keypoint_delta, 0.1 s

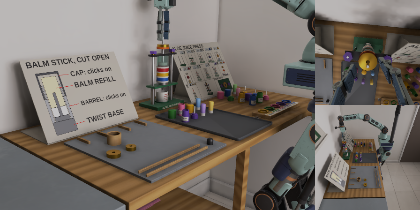R 28 114 1637, 0 100 0, 37 1 93, 61. Base. Camera 441, 0 26 97, 100 -1 0

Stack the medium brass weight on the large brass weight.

R496466483500500499500500499 B500500500
